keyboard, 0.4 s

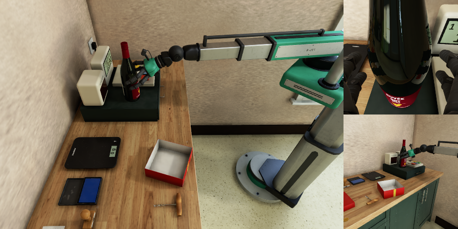R -195 589 853, -89 44 -13, -15 0 99, 118, tips 18 -67 147, 18 67 147, -18 67 147, -18 -66 147. Camera 811, 1 70 71, 100 -1 0

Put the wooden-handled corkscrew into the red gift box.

> d33 w5 x24 thumb 0 12 0 index 0 -13 0 middle 0 -12 0 ring 0 12 0
